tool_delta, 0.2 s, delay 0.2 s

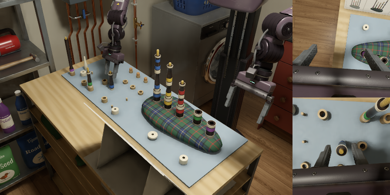R -187 798 1262, -19 96 -22, -75 0 66, 47. L 319 613 737, -25 94 -24, -69 1 73, 110. Base. Camera 903, 0 60 80, 100 0 0

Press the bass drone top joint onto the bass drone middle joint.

R500500500499501500453 L500500500500500500500 B500500500
